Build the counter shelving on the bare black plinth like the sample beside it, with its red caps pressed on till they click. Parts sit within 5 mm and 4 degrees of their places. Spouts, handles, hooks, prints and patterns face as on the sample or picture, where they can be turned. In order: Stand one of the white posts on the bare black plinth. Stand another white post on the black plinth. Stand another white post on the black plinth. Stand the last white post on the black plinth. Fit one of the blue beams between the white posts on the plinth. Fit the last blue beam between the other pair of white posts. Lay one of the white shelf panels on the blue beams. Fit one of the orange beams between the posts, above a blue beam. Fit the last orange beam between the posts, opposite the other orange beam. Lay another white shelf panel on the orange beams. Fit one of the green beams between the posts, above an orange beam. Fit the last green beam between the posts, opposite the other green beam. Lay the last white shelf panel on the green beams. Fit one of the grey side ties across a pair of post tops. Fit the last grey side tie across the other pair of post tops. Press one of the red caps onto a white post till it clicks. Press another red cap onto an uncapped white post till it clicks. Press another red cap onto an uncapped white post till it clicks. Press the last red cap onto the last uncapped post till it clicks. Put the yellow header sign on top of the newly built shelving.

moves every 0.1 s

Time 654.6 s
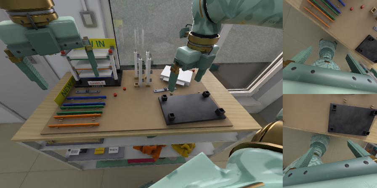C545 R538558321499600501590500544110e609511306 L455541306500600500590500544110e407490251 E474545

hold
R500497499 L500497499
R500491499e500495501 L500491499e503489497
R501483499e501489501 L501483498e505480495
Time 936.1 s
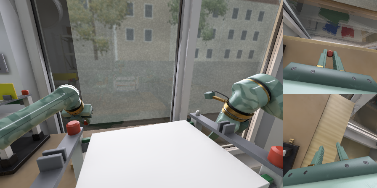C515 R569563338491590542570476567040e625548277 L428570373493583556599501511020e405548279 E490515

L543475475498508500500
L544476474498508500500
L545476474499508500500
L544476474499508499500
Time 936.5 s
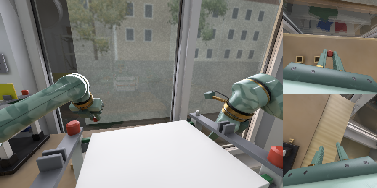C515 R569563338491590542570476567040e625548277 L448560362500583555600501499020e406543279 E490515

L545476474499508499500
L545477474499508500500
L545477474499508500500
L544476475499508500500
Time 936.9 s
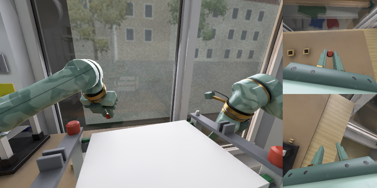C515 R569563338491590542570476567040e625548277 L467549351507584554599500487020e411535280 E490515

L544476475500508500500
L545476474500508499500
L545475473500509499500
L543476474500509500500
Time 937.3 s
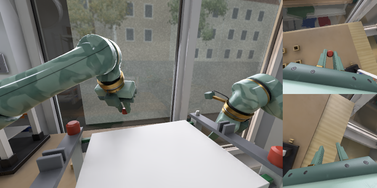C515 R569563338491590542570476567040e625548277 L485540341513584553597500476020e420526281 E490515

L543476475500508500500
L544476475500508499500
L545476474501508499500
L544476474501508499500
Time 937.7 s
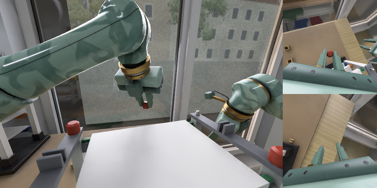C515 R569563338491590542570476567040e625548277 L507528329521583551593499463020e433516280 E490515

L544475474501508499500
L543476474501508499500
L543477475501508500500
L539482477501506500500
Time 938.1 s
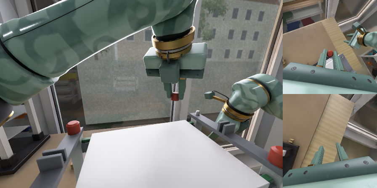C515 R569563338491590542570476567040e625548277 L526518318527583549588499453020e448508276 E490515

L534489479501504499500
R499499500 L524496485501503499500
L515503491
L509508494
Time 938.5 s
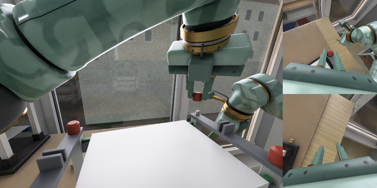C515 R568563338491590542570476567040e624548277 L535517312529582549586499450020e456505273 E490515

L506509496
L503508498e501507504
L500507499
hold
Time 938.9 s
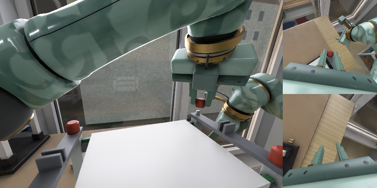C515 R568563337491590542570476567040e624548277 L536521312529582549586499450020e457508274 E490515

L499500499
hold
hold
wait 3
L500502500
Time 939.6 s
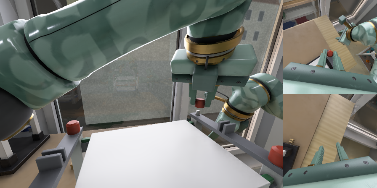C515 R568563338491590542570476567040e624548277 L536521312529582549586499450020e457508274 E490515

L500505500
L499506500
L499505499
L500505499
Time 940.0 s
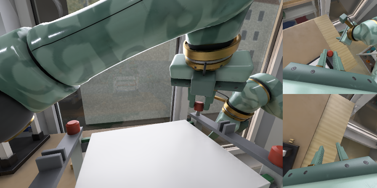C515 R568563337491590542570476567040e624548277 L536523312529582549586499450020e456509275 E490515

L500505499
L500504499
L500503500
L500502499
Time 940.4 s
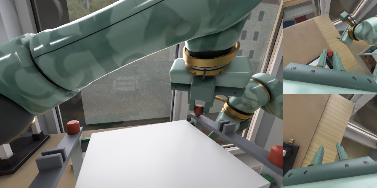C515 R568563338491590542570476567040e624548277 L536525312529582549586499450020e455510276 E490515

hold
hold
hold
L500502500
L500505500
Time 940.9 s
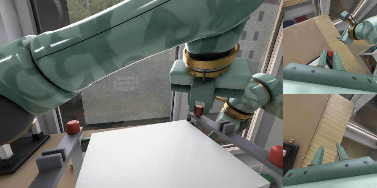C515 R568563338491590542570476567040e624548277 L536526312529582549586499450020e455510276 E490515

L500506500
L501509501
L501511502
L502513503
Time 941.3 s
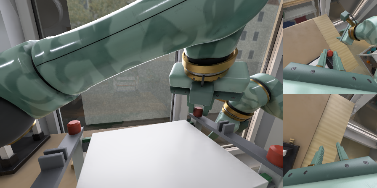C515 R568563338491590542570476567040e624548277 L536527312530581550586499450020e454511277 E490515

hold
hold
L501511502
hold
L501510501
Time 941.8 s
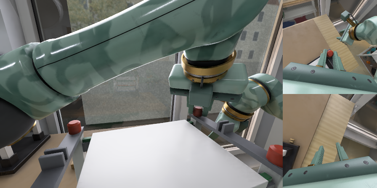C515 R568563338491590542570475567040e624548277 L536527313530581550586499450020e454511278 E490515

L501506500
L500503499
L500500499
L500499499
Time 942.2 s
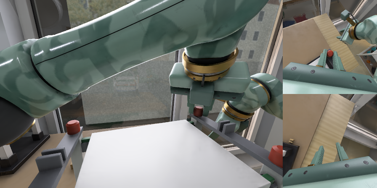C515 R568563337491590542570476567040e624548277 L536527312530582549586499450020e454511277 E490515

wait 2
L499498499
hold
L499498499500500500520
hold
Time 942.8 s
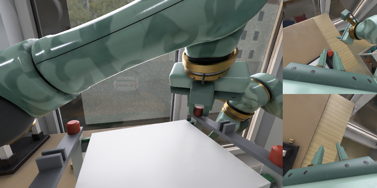C515 R568563337491590542570476567040e624548277 L536527312529582549586499450020e455511276 E490515

hold
hold
L500496499
L500489499
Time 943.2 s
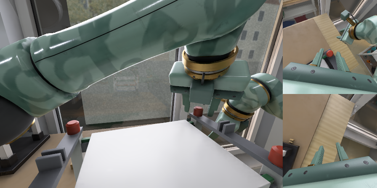C515 R568563337491590542570476567040e624548277 L536526312529582549586499450040e455510276 E490515

L500480499
L500473499
L492477498
L477486495
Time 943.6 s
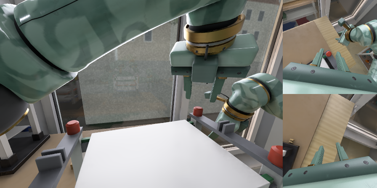C515 R568563338491590542570476567040e624548277 L535516312529582549586499449040e456505273 E490515

L465497494
L462507493e461506508
L467511493
L477509495
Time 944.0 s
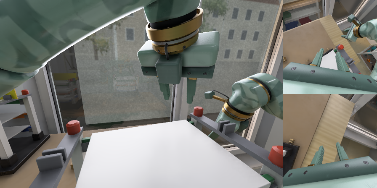C515 R568563337491590542570476567040e625548277 L520518309530582549586499449040e441506275 E490515

L487505496
L495503498
hold
hold
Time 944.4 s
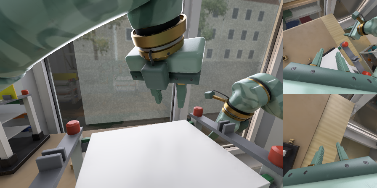C515 R568563338491590542570476567040e624548277 L517519308530582549586499450040e437507275 E490515

hold
R500498499 L500498499
R500494499e500494498 L500494498e498489494
R500488498501500500500e500489497 L500488497e497480489
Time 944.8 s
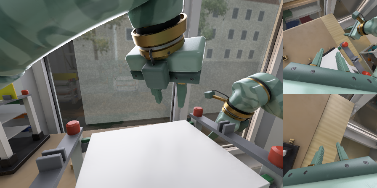C515 R568563338491590542570476567040e624548277 L517519308529582549586499450040e436506274 E490515

R500482497e499486496 L500482496e497475487
R500479498e498483497 L500479497e499474487
R500476499e497480498 L500475499e500473486
R500475499e496480499 L500475499501500500500e501475487
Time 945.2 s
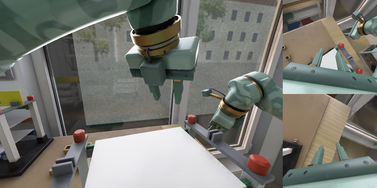C515 R568561342491590543570475567040e623548280 L516518312529582549586499449040e435502273 E490515

R500477499e497481498 L500478499e501478490
R500480499e498481497 L500480499e501479491
R500481500e498482496 L500481500e501481492
R500482500e498483496 L499482500e501482494
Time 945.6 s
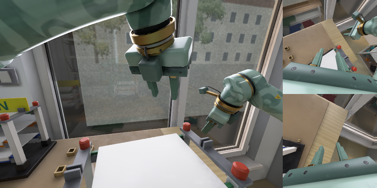C515 R567560346491590542570475567040e620548284 L515517316529582550586500450040e435501273 E490515

R500479500e498480496 L500479499e502479492
R500479499e498480496 L500478499e502479492
R500480499e498481496 L500481499e502481493
R500482500e498482497 L500482500e501482494
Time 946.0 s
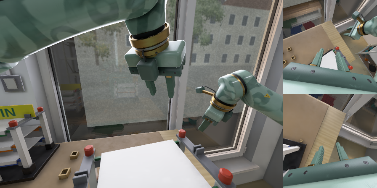C515 R566561350491590543570475567040e619548287 L514517321529582550586500450040e435502274 E490515

R499481500e498481497 L500480500e502481494
R499480499e498480496 L500480500e502480494
R500478499e498479496 L500478499e502479493
R500480500e498480497 L500480499e502481494
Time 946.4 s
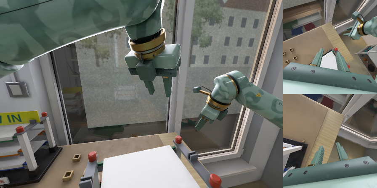C515 R565562354491590542570475567040e617548289 L514518324529582550586500449040e435501275 E490515

R500481500e498481497 L499481500e502482495
R500482500e498482497 L499482501e502482495
R500481500e498481497 L500481500e502482495
R500482499e498482497 L500481499e502483496
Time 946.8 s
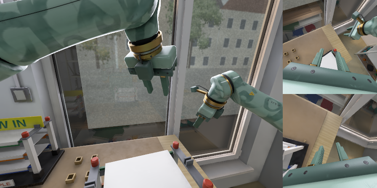C515 R565562358491590542570475567040e615549291 L513518328529582550586500450040e436503277 E490515

R500481499e498482498 L500481500499500500500e502482496
R499481500e497480498 L500481501e502481496
R500482500e498480497 L500483500e501482497
R500487500e499483497 L500487500e499485498
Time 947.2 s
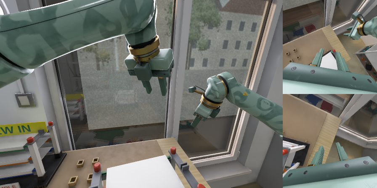C515 R564563361491590542570475567040e614549293 L512519332529582549586499450040e436503278 E490515

R500492500 L500492501e499492499
L499497501e500497500
R500499501
hold
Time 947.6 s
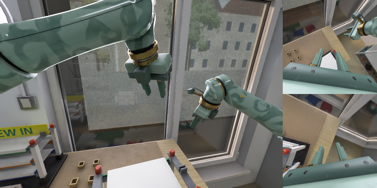C515 R564565363491590542570475567040e613551294 L512522334529582549586499450040e436505279 E490515

hold
hold
hold
B498506500
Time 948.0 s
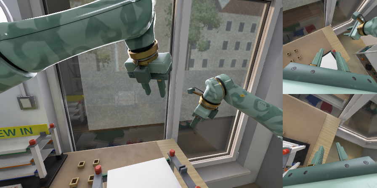C515 R564565363491590542570475567040e613550294 L512521334529582549586500450040e436505279 E490515

B495517500
L497498497500500499500 B492528500
R495497497500500499500 B490537500
B488544500
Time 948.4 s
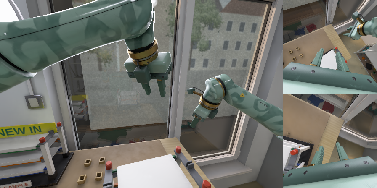C515 R564565363491590542570475567040e613550294 L512521333529582549586499450040e435505279 E490515

B487546500
L501500500 B487547500
B488544499
R500499499 B489537499
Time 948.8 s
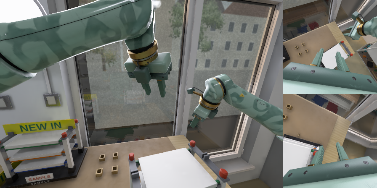C515 R564565363491590542570475567040e613550294 L512521334530582549586499450040e436505280 E490515

B492527500
B495517501
hold
hold
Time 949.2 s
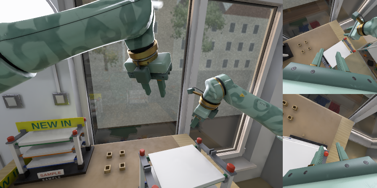C515 R564565363492590542570475567040e614550295 L512521334530582549586499449040e436505280 E490515

hold
hold
hold
hold
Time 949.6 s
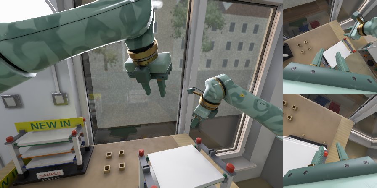C515 R564565363491590542570475567040e613550294 L512521334530582549586499450040e435505279 E490515

hold
L493504500
L482509500
L468516501500498500500
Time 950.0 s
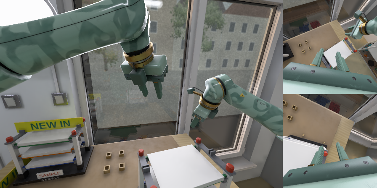C515 R564565363491590542570475567040e613550294 L508523334530582549586499450040e431506280 E490515

L459521501501496500500
L455524501501495500500
L452525501501494501500
L452526501501494501500
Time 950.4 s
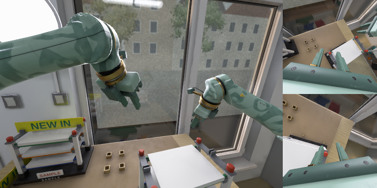C515 R564565363491590542570475567040e613550294 L489533334526581553590500456040e413512278 E490515

L452526502501494501500
L451526502501493500500
L451525502501493500495
L452525501502494501500
